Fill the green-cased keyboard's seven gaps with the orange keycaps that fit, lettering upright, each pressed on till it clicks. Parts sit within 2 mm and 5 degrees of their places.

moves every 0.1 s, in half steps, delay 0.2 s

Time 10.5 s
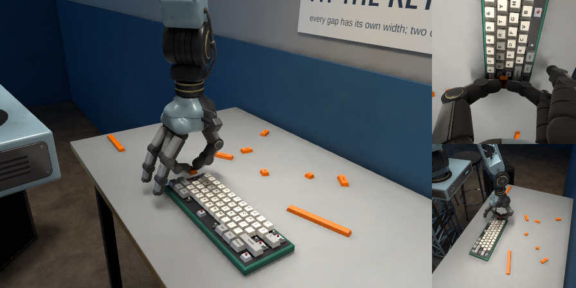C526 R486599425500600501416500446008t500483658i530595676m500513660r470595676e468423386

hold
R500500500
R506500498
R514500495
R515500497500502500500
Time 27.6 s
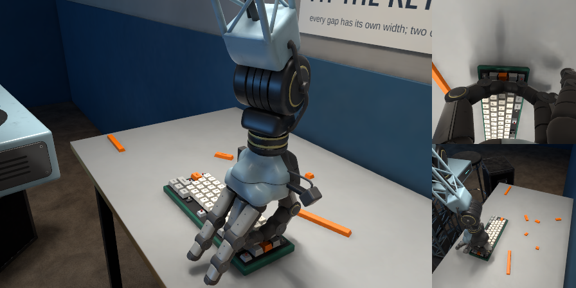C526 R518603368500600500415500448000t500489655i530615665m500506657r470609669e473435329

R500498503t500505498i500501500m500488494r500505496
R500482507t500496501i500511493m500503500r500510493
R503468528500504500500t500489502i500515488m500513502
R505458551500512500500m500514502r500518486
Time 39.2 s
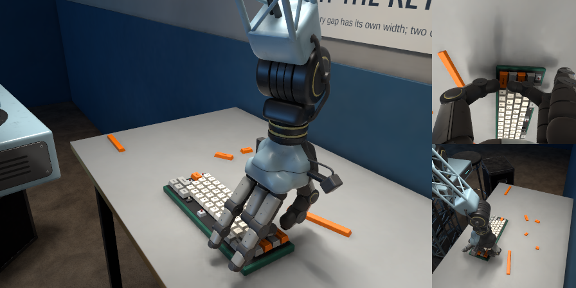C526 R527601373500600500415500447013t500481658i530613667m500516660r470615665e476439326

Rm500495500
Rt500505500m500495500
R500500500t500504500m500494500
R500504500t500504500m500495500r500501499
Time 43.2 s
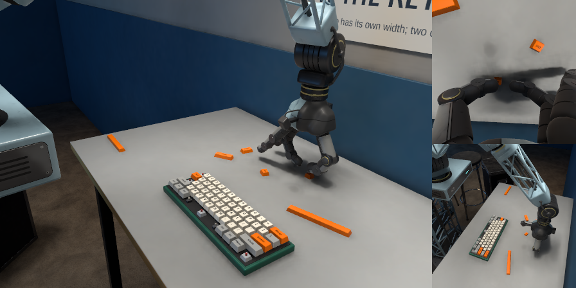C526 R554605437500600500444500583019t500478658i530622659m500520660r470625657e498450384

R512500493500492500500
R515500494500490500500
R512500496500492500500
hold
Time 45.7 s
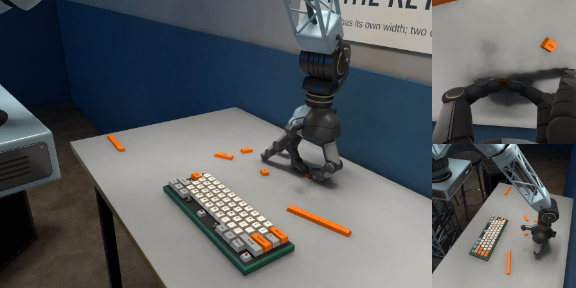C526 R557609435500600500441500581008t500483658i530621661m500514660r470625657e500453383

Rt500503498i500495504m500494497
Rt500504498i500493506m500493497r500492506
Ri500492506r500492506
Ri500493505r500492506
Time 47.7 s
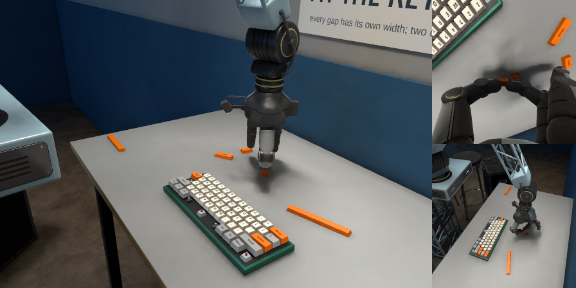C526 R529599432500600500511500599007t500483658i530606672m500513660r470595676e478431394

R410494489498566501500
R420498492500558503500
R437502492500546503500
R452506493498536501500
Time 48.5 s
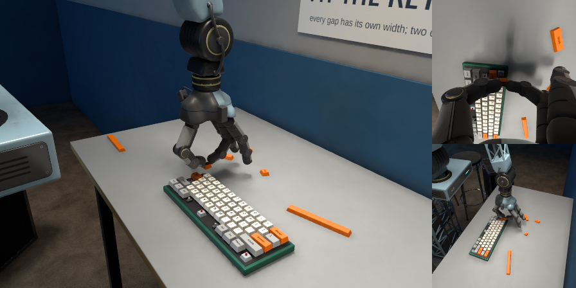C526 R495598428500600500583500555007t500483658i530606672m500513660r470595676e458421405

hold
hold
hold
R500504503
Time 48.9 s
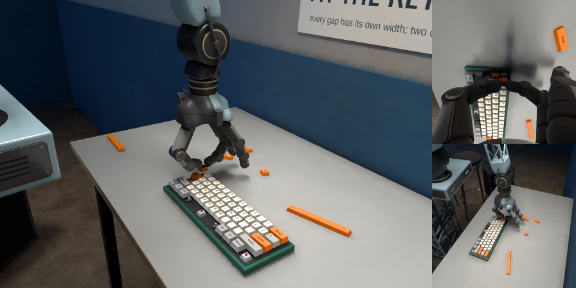C526 R493599427500600500585500553007t500483658i530606672m500513660r470595676e459421405

R498508504
R498512504
R500512500
R499512498
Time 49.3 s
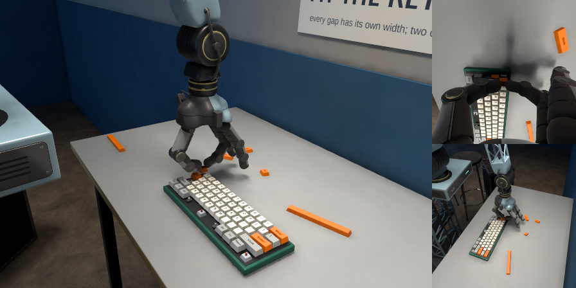C526 R493600428500600500585500553007t500483658i530606672m500513660r470595676e460422406

R499508498
R500504500
R500502500
hold
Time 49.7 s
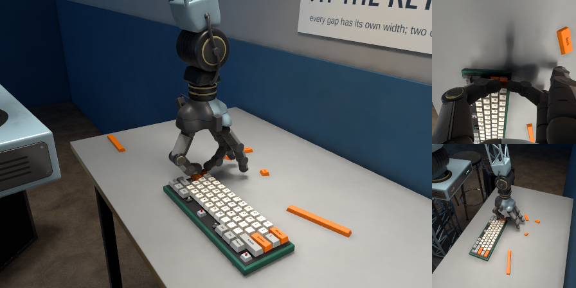C526 R493602428500600500585500553007t500483658i530606672m500513660r470595676e462423407

hold
R500500500t500502499i500501499m500496498
Rt500500501i500501500m500499500
R500498500t500499500m500501500
Ri500502499
R500496500t500498500m500502500
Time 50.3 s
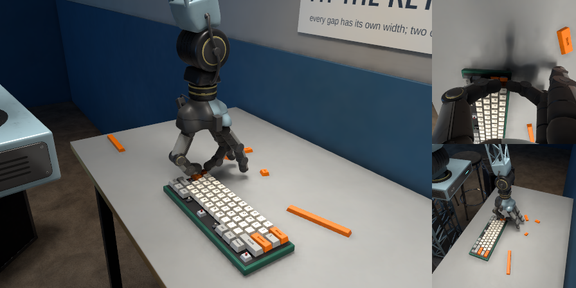C526 R493602428500600500585500553007t500483658i530604673m500513660r470595676e462424407

R500494500i500509494m500503500r500514493
Ri500510493r500520489
Rr500520488
Ri500506495r500516489
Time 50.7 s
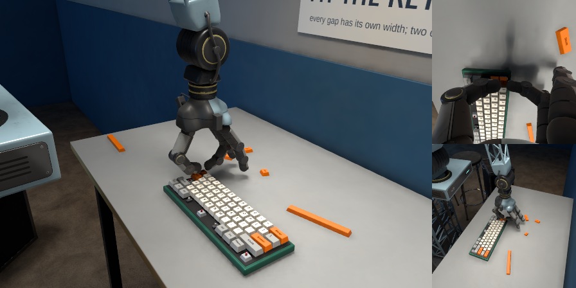C526 R493601428500600500585500553010t500482658i530608671m500515660r470598675e461423407

Ri500506495r500511491
Rt500502500i500509492m500498500r500508493
Rt500505500m500494500
R503500500499500498500
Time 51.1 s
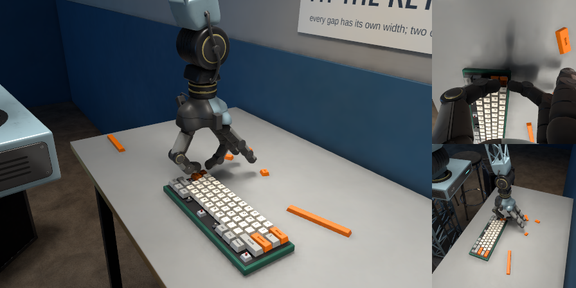C526 R493601428500600500585500553012t500481658i530615665m500517660r470620661e461423407

Rt500504500m500494500
R501500502t500504500m500494499
R500504500t500504500
R500508500t500504500m500497500
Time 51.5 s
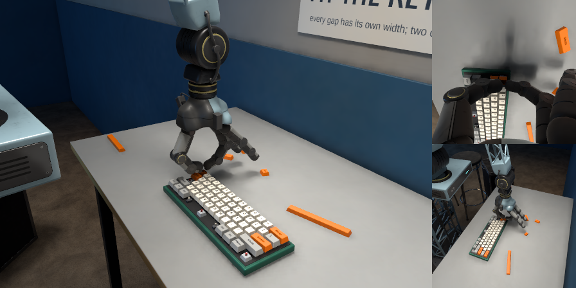C526 R493601428500600500585500553002t500486658i530620661m500511661r470625657e460423408

R500510500t500500499m500499499
R500512500t500503498i500502498m500493497r500497503
R500516500t500507495i500499500m500486492r500493506
R500518500t500512493i500496503m500479487r500493506
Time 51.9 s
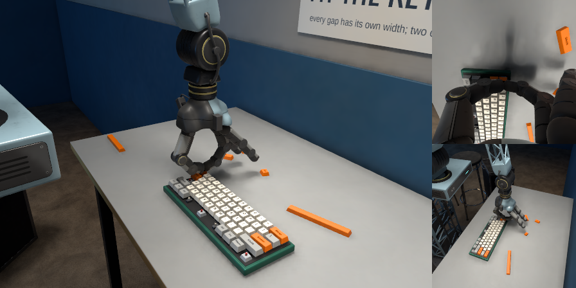C526 R493602428500600500585500553000t500488658i530621661m500508660r470625657e461423408

Ri500494505r500492506
Ri500495504m500481490r500492506
Rt500510496i500496502m500482491r500492506
Ri500497502r500492505
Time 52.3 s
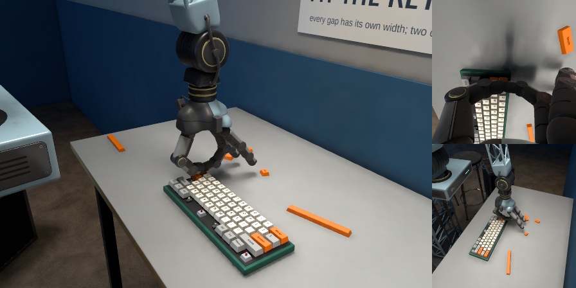C526 R493603428500600500585500553000t500489654i530613667m500506656r470618663e462424409

R501514502i500498501r500492505
R501518502i500494503r500492505
R500522500i500495503r500492505
R502522499i500494503r500492504
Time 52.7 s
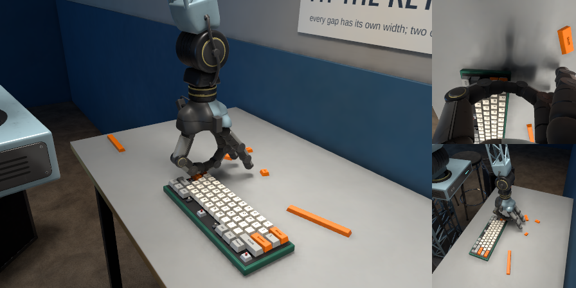C526 R493603428500600500585500553000t500489654i530609669m500506656r470608670e462424409

Ri500494503
hold
Ri500495502r500496501
R501518502r500497501
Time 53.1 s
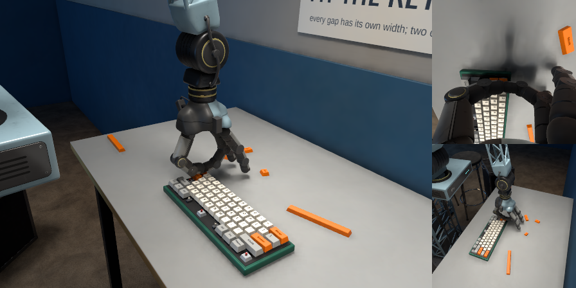C526 R493603428500600500585500553000t500489654i530602673m500506656r470598675e462424409

R501506502t500505499i500505498m500489496r500506497
R504492505500496500500t500496502i500519489m500503501r500517491
R514480522500480500500t500489503i500520487m500513503r500525485
R525472541500462500500t500489503i500516489m500514502r500517489
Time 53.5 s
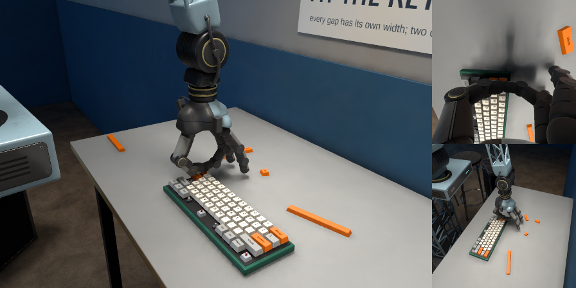C526 R493603428500600500585500553000t500489655i530601674m500506657r470599674e462424409

R535478558500446500500t500492502i500512490m500511502r500514489
R541488569500436500500
R547494577500428500500
R550498582501424502500i500503497
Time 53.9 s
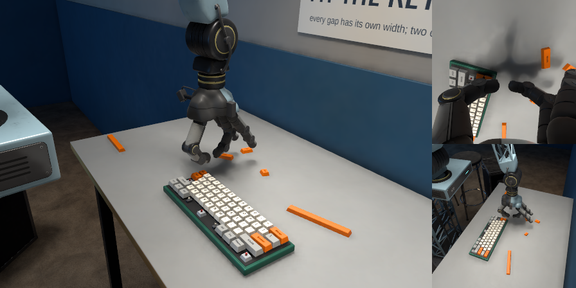C526 R499598438500600500564500577017t500479658i530622660m500519660r470621660e461423408

R550504585501422502500i500503497
R551510584500424500500i500503497
R547512577502430499500i500503497
R540514568502438499500i500506494
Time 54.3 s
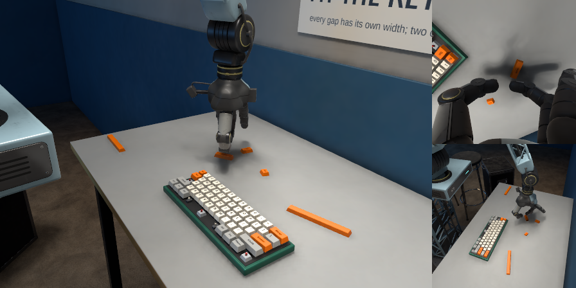C526 R510598456499600499512501599020t500477658i530619662m500520660r470624657e470429409

R532518551502452499500i500507494
R524520539502464499500
R514520527502476499500i500504497
R508518514502488499500i500503497
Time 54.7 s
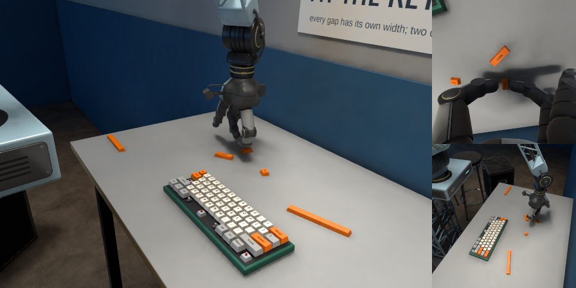C526 R518602469500600499471501596020t500477658i530621661m500520660r470624657e479438412

R501514504500496500500
R501506502
R502502499
hold
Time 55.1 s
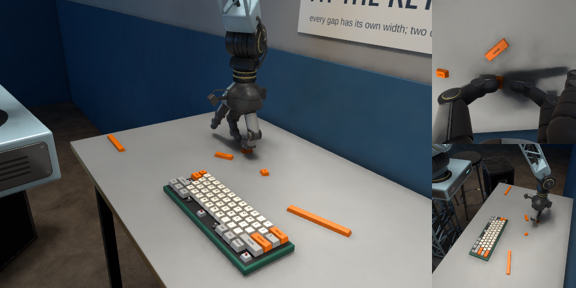C526 R519605472500600499462501593020t500477658i530624657m500520660r470624657e483443413

hold
hold
R506500498
R514500495
R515500494
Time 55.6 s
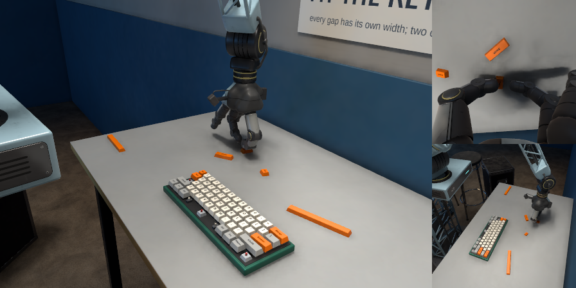C526 R519605471500600499462501593020t500477658i530625657m500520660r470624657e483443414

R514500495503500500500
hold
R503500498500500500500
R502500499
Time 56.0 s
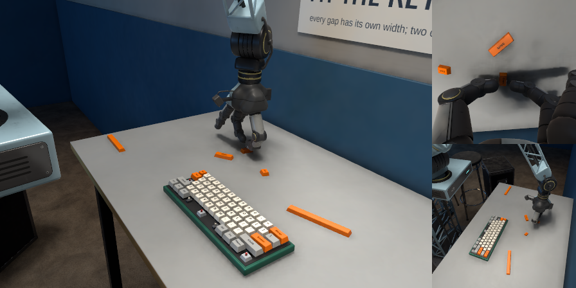C526 R522605470500600500462500593020t500477658i530625657m500520660r470624657e484444412

hold
hold
R500508500
R500518503
R500522503
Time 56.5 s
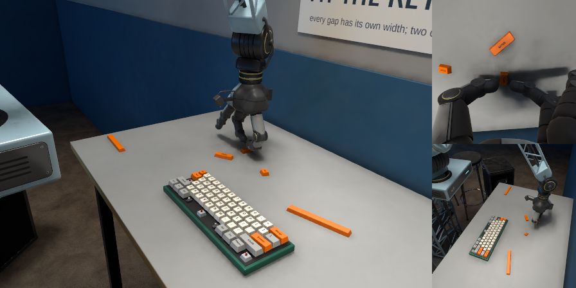C526 R523605470500600500463500593020t500477658i530625657m500520660r470624657e485444412

R501520502
R500514500
R500510500
R500506500
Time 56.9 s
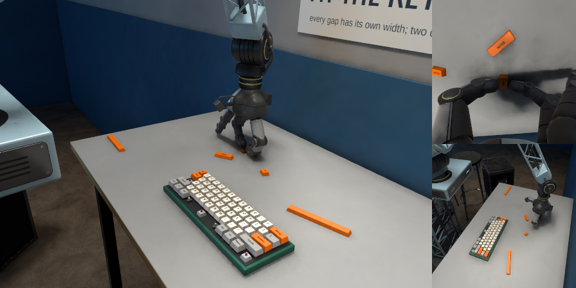C526 R523609471500600500463500593020t500477658i530625657m500520660r470624657e486446414

hold
hold
R498496501t500503500m500497500
R497488500t500505500m500496500
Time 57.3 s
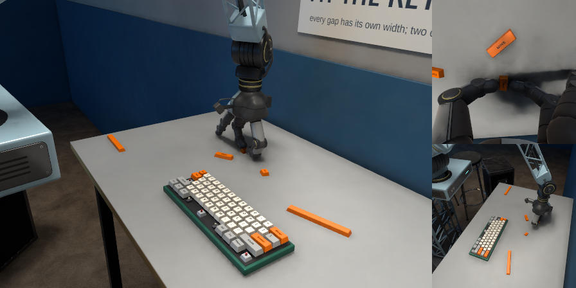C526 R523610471500600500463500593019t500478658i530625657m500520660r470624657e487447414

Rm500496500
Rt500504500m500496500
R500500500t500503500m500496500
Rt500503500m500496500
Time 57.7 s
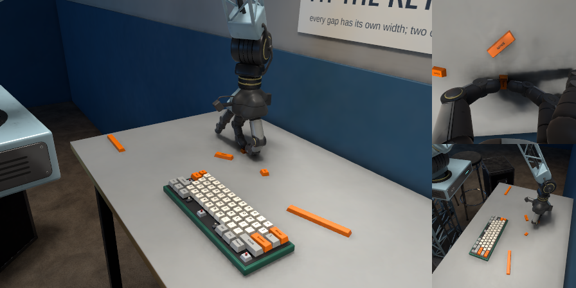C526 R522609470500600500463500593012t500482658i530625657m500517660r470624657e486446413

Rt500504500m500496500
Rt500500499i500499501m500498499
Rt500501498i500495504m500496497r500496504
Rt500503497i500493506m500493496r500493506
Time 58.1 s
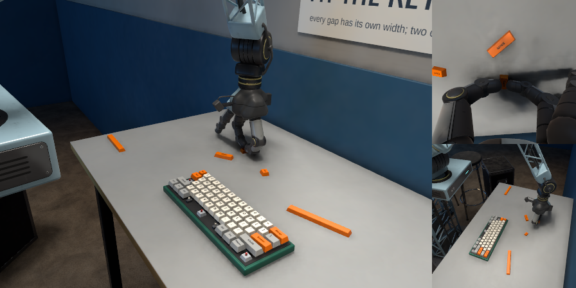C526 R522609470500600500463500593008t500484658i530625657m500514661r470624657e486446413

R500498500i500493506m500494497r500493506
R496488495500504500500i500492506m500493497r500492506
R491478487500510500500i500492506r500492506
R480474473500520500500i500492506r500492506
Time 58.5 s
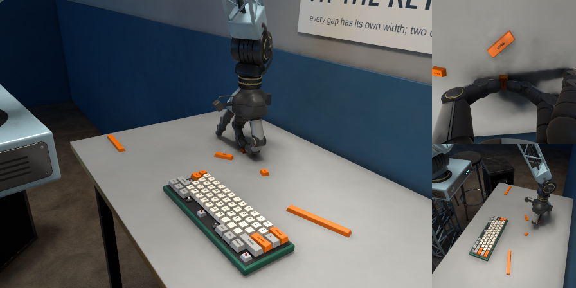C526 R522608470500600500463500593008t500483658i530618662m500514660r470618663e486446413

R470474460500532500500t500505498i500492505r500492505
R459474448500544500500i500492505r500492505
R452476438500552500500i500492505r500493504
R448478429498558501500i500492505r500493504
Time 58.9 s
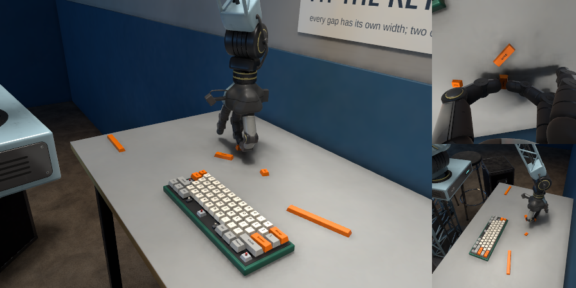C526 R518603464500600500480500598008t500483658i530608669m500514660r470608670e481440411

R445480424498560501500
R442482424500562500500r500495502
R442486424500562500500
R443490422498562501500r500497501
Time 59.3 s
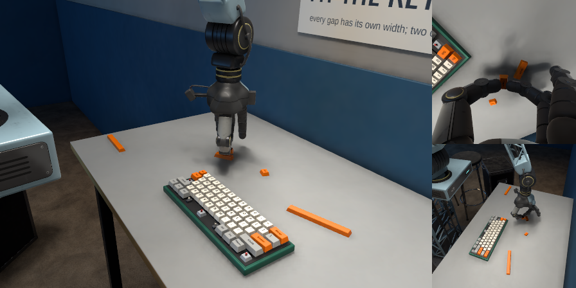C526 R506599449500600500523500597008t500483658i530600675m500514660r470601674e470429408

R445492424500562503500r500496502
R449496431500558503500
R454500437498550501500
R463506450498540501500
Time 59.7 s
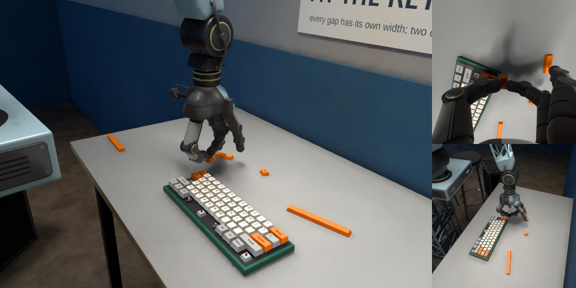C526 R494596433500600501565499576008t500483658i530599675m500514660r470596676e459421405

R471508464498530501500
R482512476498518501500
R491514487500510500500
R495512494
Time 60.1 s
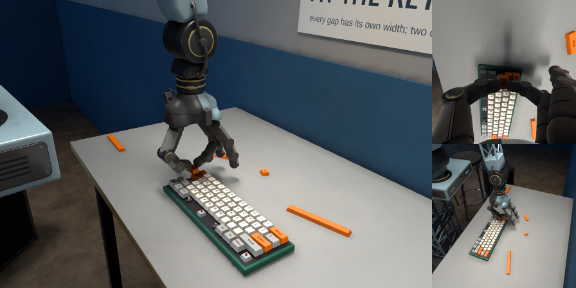C526 R487598423500600500583500555008t500483658i530599675m500514660r470595677e456419403

hold
hold
R501500502
hold
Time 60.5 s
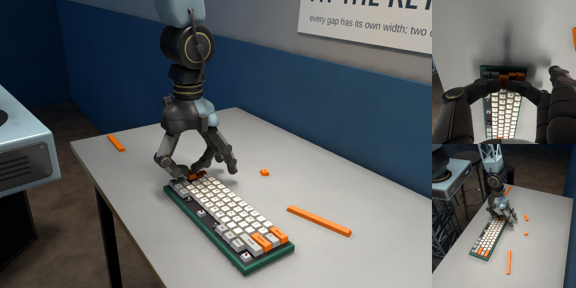C526 R486600421500600501585500553008t500483658i530599675m500514660r470595677e457420404

hold
R500502500
R499504498
R500508500498500501500
R500510500
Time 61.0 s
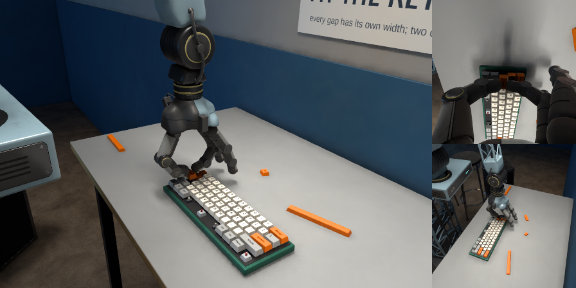C526 R486600422500600500585500553008t500483658i530599675m500514660r470595677e457420404

R500510500
R499508498
hold
R500502500
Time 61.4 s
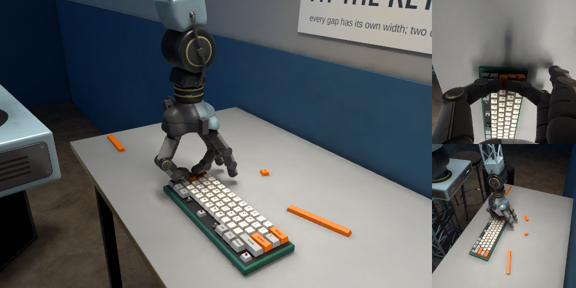C526 R486602422500600500585500553008t500483658i530599675m500514660r470595677e459421405

hold
hold
Rt500502499m500497499
R500500500t500500499m500499500
R500498500t500499500m500501500
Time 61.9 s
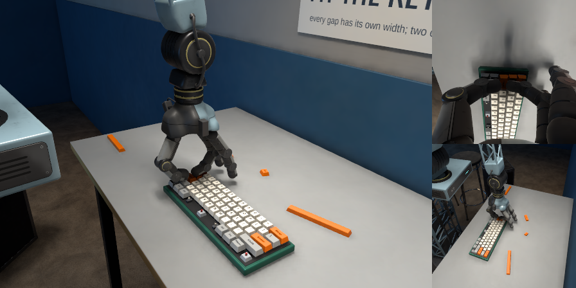C526 R486602421500600500585500553008t500483658i530599675m500514660r470595677e459422406

hold
R500496500t500498500m500502500
R500494500i500512493m500503500r500514493
Ri500518488r500517491
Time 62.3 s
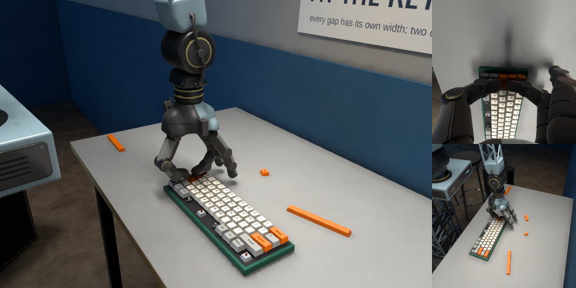C526 R486602421500600500585500553008t500483658i530599675m500514660r470595677e459421406

R500498500i500518487r500517490
Ri500512491r500514490
Ri500510492r500512491
Rt500502500i500507494m500498500r500511491
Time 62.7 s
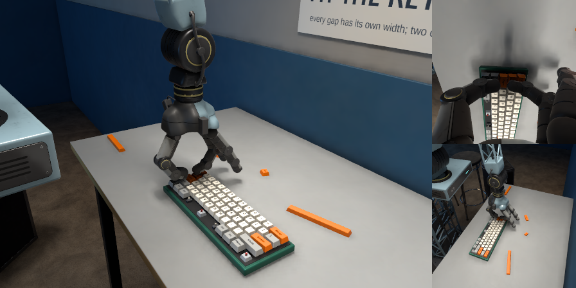C526 R486601422500600500585500553013t500481658i530614665m500517660r470610669e458421405

Rt500505500m500495500r500507494
R501500502m500495500
Rt500504500m500495500
Rt500504500m500495500
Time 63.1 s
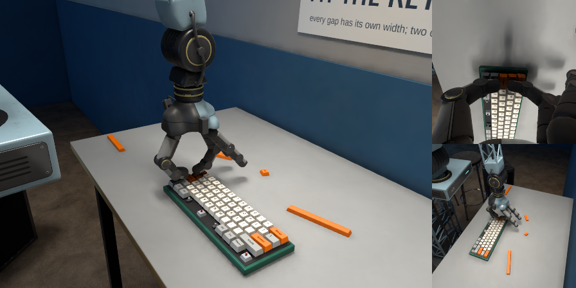C526 R486601422500600500585500553010t500482658i530624658m500515660r470623659e458421405

R500506500t500504500m500495500
R500510500t500504500m500496500
R500512500t500501500m500499500
R500512500t500503498i500498502m500494497r500498502
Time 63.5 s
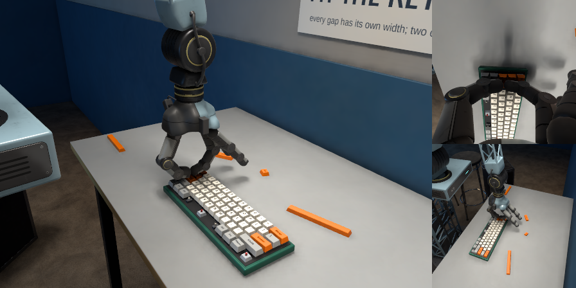C526 R486602422500600500585500553000t500487658i530624657m500509660r470624657e459421405

R500518500t500507495i500495504m500486492r500494505
R500522500t500512493i500493506m500479487r500493506
R499524498i500492506m500481489r500492506
R499524498i500492506r500492506
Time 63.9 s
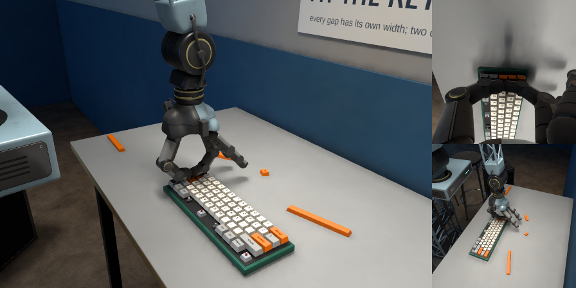C526 R486603422500600500585500553000t500489655i530623658m500507658r470623659e460422406

R500526500500500500500i500492506r500492506
Ri500492505r500492505
Ri500492505r500492505
Ri500492505r500492505
